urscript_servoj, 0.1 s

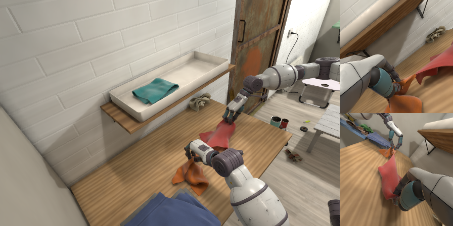R joints 87 66 -62 104 89 -45 -21, 744 -288 61, 12 10 -99, 63 76 15, 1, tips 21 50 152, 28 71 154, 5 72 154. L joints 72 28 -32 101 37 -60 6, 871 84 111, 36 -15 -92, -79 49 -38, 0, tips 22 -51 151, 31 -70 154, 6 -72 155. Torso joints 373. Base. Camera 689 638 844, 36 -71 -61, -92 -37 -11
servoj([1.5127, 1.1458, -1.0815, 1.8121, 1.5573, -0.7858, -0.3728]) # right
rq_move(253) # right
set_thumb([0.021, 0.050, 0.152]) # right
set_index([0.028, 0.071, 0.154]) # right
set_middle([0.005, 0.072, 0.154]) # right
servoj([1.2480, 0.4902, -0.5572, 1.7638, 0.6498, -1.0446, 0.1089]) # left
rq_move(255) # left
set_thumb([0.022, -0.051, 0.151]) # left
set_index([0.031, -0.070, 0.154]) # left
set_middle([0.006, -0.072, 0.155]) # left
set_torso([0.373])
set_base([0.000, 0.000, 0.0000])

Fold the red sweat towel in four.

servoj([1.5132, 1.1530, -1.0828, 1.8134, 1.5474, -0.7916, -0.3646]) # right
rq_move(255) # right
set_thumb([0.026, 0.078, 0.139]) # right
set_index([0.029, 0.051, 0.146]) # right
set_middle([0.006, 0.062, 0.149]) # right
servoj([1.2515, 0.4971, -0.5534, 1.7591, 0.6535, -1.0435, 0.1018]) # left
set_thumb([0.025, -0.077, 0.139]) # left
set_index([0.029, -0.049, 0.145]) # left
set_middle([0.007, -0.060, 0.149]) # left
